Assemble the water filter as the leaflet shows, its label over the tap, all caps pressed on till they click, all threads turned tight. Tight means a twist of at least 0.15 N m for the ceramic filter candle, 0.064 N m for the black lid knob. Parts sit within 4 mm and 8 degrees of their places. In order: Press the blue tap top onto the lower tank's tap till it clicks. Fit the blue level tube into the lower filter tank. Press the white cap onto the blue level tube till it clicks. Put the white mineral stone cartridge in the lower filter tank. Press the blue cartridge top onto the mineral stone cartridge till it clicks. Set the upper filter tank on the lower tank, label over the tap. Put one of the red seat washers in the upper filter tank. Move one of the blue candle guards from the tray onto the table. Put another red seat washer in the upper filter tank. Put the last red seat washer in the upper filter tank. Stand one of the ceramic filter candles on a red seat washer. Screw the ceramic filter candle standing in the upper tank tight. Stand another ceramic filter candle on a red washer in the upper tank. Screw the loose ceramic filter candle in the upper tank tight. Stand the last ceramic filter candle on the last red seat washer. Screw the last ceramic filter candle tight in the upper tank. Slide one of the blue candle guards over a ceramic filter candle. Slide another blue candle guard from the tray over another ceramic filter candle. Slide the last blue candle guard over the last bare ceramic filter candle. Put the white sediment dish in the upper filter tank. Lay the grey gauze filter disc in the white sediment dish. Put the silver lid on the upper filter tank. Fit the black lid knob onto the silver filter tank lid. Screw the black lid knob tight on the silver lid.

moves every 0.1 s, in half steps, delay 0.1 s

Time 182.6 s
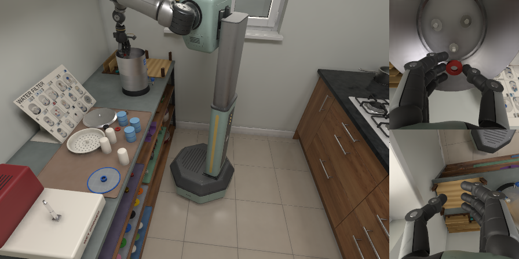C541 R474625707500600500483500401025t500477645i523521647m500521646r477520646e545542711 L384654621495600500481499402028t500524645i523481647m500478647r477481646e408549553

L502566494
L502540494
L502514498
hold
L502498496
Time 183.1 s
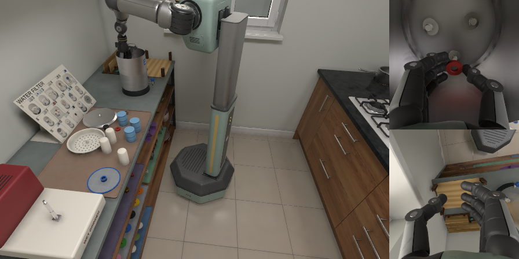C541 R474625707500600500483500401025t500477645i523521647m500521646r477520646e546542711 L384667620495600501481500402028t500524645i523481647m500478647r477481646e407559556

hold
hold
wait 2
L502498494
hold
hold
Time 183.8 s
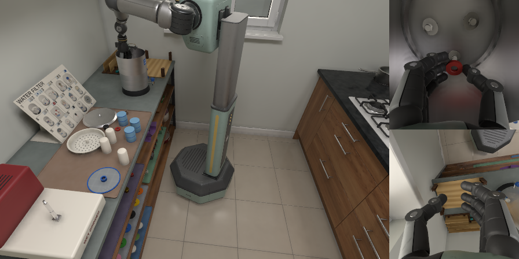C541 R474625707500600500483500401025t500477645i523521647m500521646r477520646e545542711 L384667620495600501481500402028t500524645i523481647m500478647r477481646e407559556

hold
L502508498504502502500
L502520498e498510498
L504528496504500502500e498516500
L504532496506500502500e498520500
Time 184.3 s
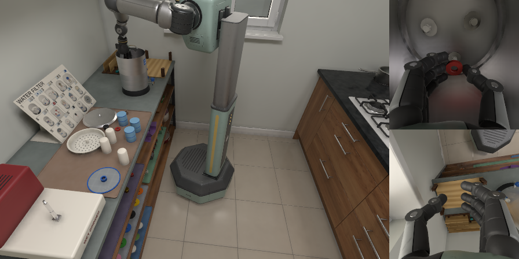C541 R474625707500600500483500401025t500477645i523521647m500521646r477520646e545542711 L384670620494600503480502402028t500524645i523481647m500478647r477481646e406560555

L502528496e498520500
L502522496
L502516498
L502512498
hold
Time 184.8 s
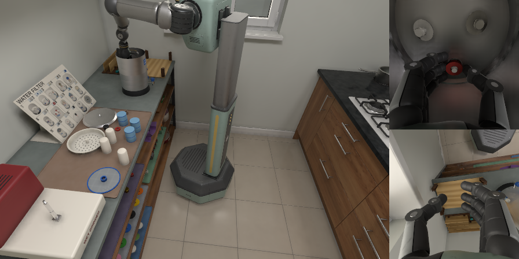C541 R474625707500600500483500401025t500477645i523521647m500521646r477520646e545542712 L385677620494600505480504402028t500524645i523481647m500478647r477481646e406564554

hold
hold
L502500496
L502498496t500499500m500501500
Lt500501500m500499500
Li500499500r500499500
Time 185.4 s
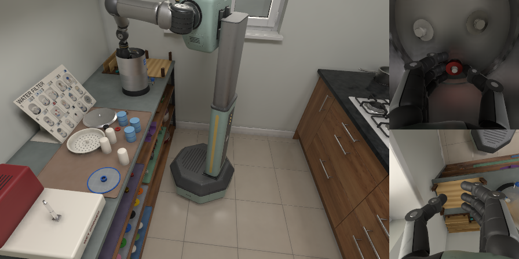C541 R474625707500600500483500401025t500477645i523521647m500521646r477520646e545542711 L385677620494600505480504402028t500524645i523481647m500478647r477481646e406564555

Lt500502500i500498500m500499500r500498500
Lt500502500m500498500
Lt500504500i500496500m500497500r500496500
Lt500504500i500496500m500496500r500496500
Lt500504500
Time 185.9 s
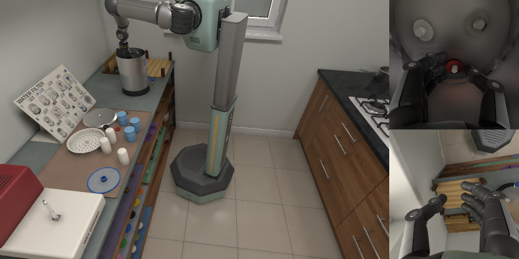C541 R474625707500600500483500401025t500477645i523521647m500521646r477520646e545542711 L385677620494600505480504402033t500526645i523478647m500476647r477478646e406564554

Lt500503500
L502488496t500503500
L502472496
L500444498t500499500i500498500r500498500
L502418498m500500499
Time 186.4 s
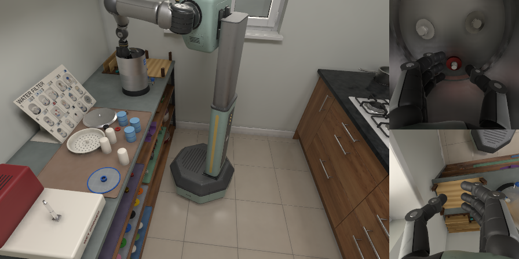C541 R474625707500600500483500401025t500477645i523521647m500521646r477520646e545542711 L385673620494600505480504402040t500530645i523476647m500473647r477476646e405562554

L502396496t500498500e507434490
L502380496
L505386488500504500500
L505402472500514500500i500499500r500499500
L507446434498536502500t500504500i500495500m500496500r500495500
